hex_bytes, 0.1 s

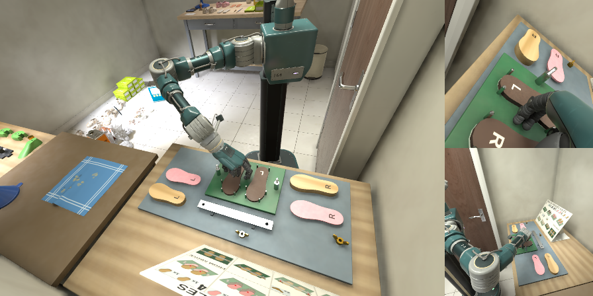R -19 609 486, 1 100 -1, 90 -1 -43, 66, tips 14 4 124, 24 84 125, 6 86 125, -10 40 62, -22 40 55. Base. Camera 647, -8 70 71, 99 12 0

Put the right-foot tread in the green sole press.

7F97FB7587F27E980F5C480684B8018007EC8008007D67F18007FE814800800800800800800
